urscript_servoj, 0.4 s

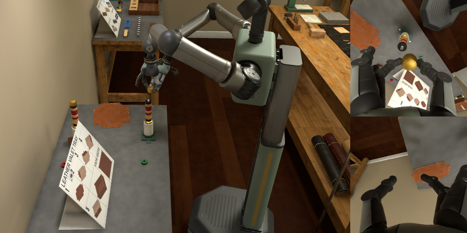R joints 101 55 -119 109 -52 -18 44, 587 -288 184, 41 4 -91, -9 100 0, 53, tips 0 -36 145, 23 103 129, 0 35 146, -23 101 131. L joints 119 11 -114 93 -71 28 140, 531 33 332, -1 1 -100, -86 51 1, 28, tips 0 26 144, 23 -78 145, 0 -20 146, -23 -78 145. Torso joints 812. Base. Camera 115 1545 1291, 15 -80 -59, -98 -21 4
servoj([1.7633, 0.9558, -2.0843, 1.9070, -0.9009, -0.3220, 0.7752]) # right
rq_move(147) # right
set_thumb([0.000, -0.036, 0.145]) # right
set_index([0.023, 0.103, 0.129]) # right
set_middle([0.000, 0.035, 0.146]) # right
set_ring([-0.023, 0.101, 0.131]) # right
servoj([2.0790, 0.1994, -1.9899, 1.6279, -1.2396, 0.4813, 2.4370]) # left
rq_move(198) # left
set_thumb([0.000, 0.026, 0.144]) # left
set_index([0.023, -0.078, 0.145]) # left
set_middle([0.000, -0.020, 0.146]) # left
set_ring([-0.023, -0.078, 0.145]) # left
set_torso([0.812])
set_base([0.000, 0.000, 0.0000])

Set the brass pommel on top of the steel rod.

servoj([1.7640, 0.9549, -2.0839, 1.9088, -0.9023, -0.3230, 0.7776]) # right
rq_move(145) # right
set_ring([-0.023, 0.104, 0.129]) # right
servoj([2.0598, 0.1424, -1.9866, 1.5334, -1.2570, 0.4909, 2.4804]) # left
rq_move(228) # left
set_thumb([0.000, 0.002, 0.134]) # left
set_middle([0.000, 0.015, 0.128]) # left
set_ring([-0.023, -0.079, 0.145]) # left
set_base([0.000, 0.000, -0.0002])
